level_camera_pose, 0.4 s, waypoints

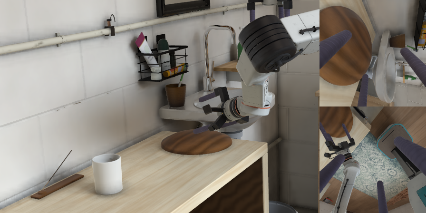R 356 189 1722, 0 100 0, 55 0 84, 116. L 128 457 1732, -56 37 74, -19 -93 32, 116. Camera 560, -2 23 97, 100 7 0
R589547680500600500555500584116 L532614683444537574481407532116

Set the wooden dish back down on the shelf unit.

L529620695444537574481407532116
